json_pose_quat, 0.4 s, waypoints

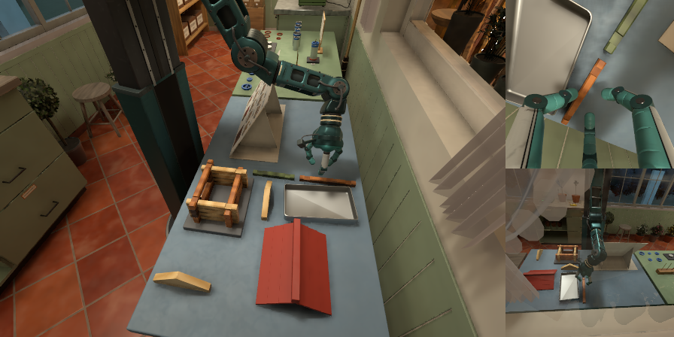R 474 45 79, -1 0 -100, -25 97 0, 43, tips 0 -30 153, 26 15 152, -26 15 152. Base. Camera 524 -578 666, -31 63 -71, 91 41 -3
{"arm": {"position": [0.474, 0.045, 0.079], "rotation": [0.003, 0.128, -0.992, 0.000], "gripper": 0.043, "thumb": [0.000, -0.030, 0.153], "index": [0.026, 0.015, 0.152], "middle": [-0.026, 0.015, 0.152]}, "base": [0.000, 0.000, 0.000]}

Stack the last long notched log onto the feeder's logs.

{"arm": {"position": [0.479, 0.048, 0.078], "rotation": [-0.001, 0.130, -0.992, 0.001]}}
